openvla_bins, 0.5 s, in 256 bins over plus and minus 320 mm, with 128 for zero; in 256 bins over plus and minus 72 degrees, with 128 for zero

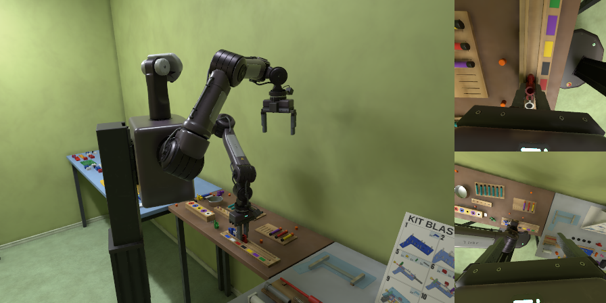R 200 -82 1259, 5 96 26, 82 11 -57, 110. L 67 361 1379, 2 95 31, -82 19 -53, 19. Base. Camera 741, -5 -97 -26

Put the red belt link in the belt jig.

128 128 128 128 128 128 255 128 128 128 128 128 128 74 128 128 128
